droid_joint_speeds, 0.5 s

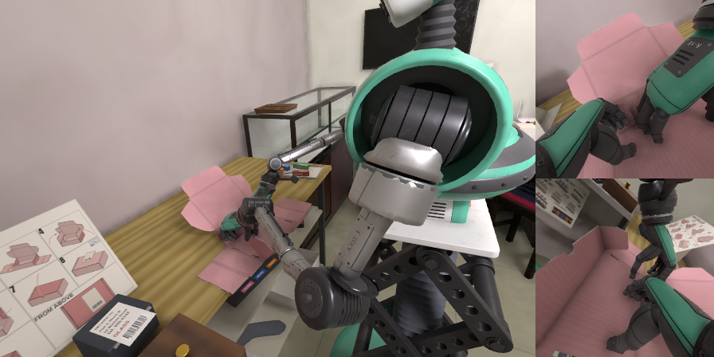R joints 55 34 -78 80 88 -46 -48, 472 -40 16, 2 1 -100, 17 99 1, 82, tips 15 -2 124, 21 93 126, 3 97 125, -12 96 122, -27 97 106. L joints 17 21 -37 98 6 -55 44, 504 55 29, 11 -22 -97, -99 4 -12, 33, tips 15 -23 125, 21 -70 125, 4 -71 125, -13 -71 122, -27 -73 109. Torso joints 333. Base. Camera 12 623 563, 49 -77 -41, -86 -49 -10

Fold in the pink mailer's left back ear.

[0.00, 0.00, 0.00, 0.00, 0.00, 0.00, 0.00, 0.16, 0.000, 0.000, 0.000, 0.000, 0.000, 0.000, 0.000, 0.000, 0.000, 0.000, 0.000, 0.000, 0.000, 0.000, 0.000, 0.00, 0.05, 0.02, 0.06, 0.07, -0.06, -0.01, 0.65, 0.000, 0.000, 0.000, 0.000, 0.000, 0.000, 0.000, 0.000, 0.000, 0.000, 0.000, 0.000, 0.000, 0.000, 0.000, 0.000, 0.000, 0.000, 0.000]
